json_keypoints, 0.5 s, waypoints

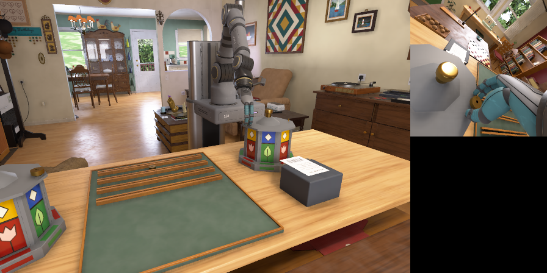R 474 -120 161, -1 1 -100, 88 -47 -1, 31, tips 13 17 104, 20 61 105, 5 61 105. Base. Camera 1178 -589 381, -87 38 -32, 40 92 -2
{"arm": {"points": [474.8, -120.9, 280.9, 451.4, -107.7, 161.1, 497.0, -131.7, 160.6], "thumb": [13.0, 17.0, 104.4], "index": [20.3, 60.8, 104.8], "middle": [5.1, 61.4, 105.5]}, "base": [0.0, 0.0, 0.000]}

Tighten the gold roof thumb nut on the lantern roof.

{"arm": {"points": [475.5, -121.3, 282.4, 449.0, -120.2, 162.6, 500.4, -122.6, 162.2], "thumb": [13.4, 16.7, 103.9], "index": [20.3, 60.9, 104.8]}, "base": [0.0, 0.2, 0.000]}
